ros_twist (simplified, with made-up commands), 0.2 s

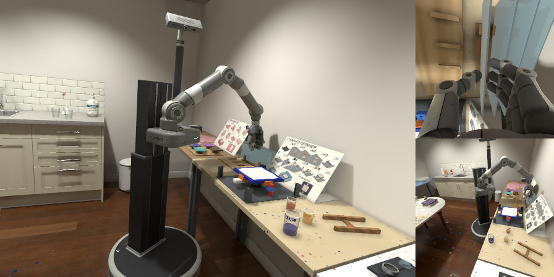R 347 608 133, 6 10 -99, 50 85 12, 13, tips 0 -19 176, 30 17 178, 0 17 178, -30 17 178. Base. Camera 937 -1028 516, -51 83 -20, 84 54 10

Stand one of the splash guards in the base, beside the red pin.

twist: {linear: {x: 0.000, y: 0.000, z: 0.000}, angular: {x: 0.00, y: 0.00, z: 0.00}}
gripper: {position: 0.005}
thumb: {thumb_x: 0.000, thumb_y: 0.022, thumb_z: 0.000}
index: {index_x: 0.000, index_y: -0.027, index_z: -0.005}
middle: {middle_x: 0.000, middle_y: -0.021, middle_z: 0.000}
ring: {ring_x: 0.000, ring_y: -0.018, ring_z: 0.000}
cmd_vel: {linear: {x: 0.000, y: 0.000}, angular: {z: 0.00}}
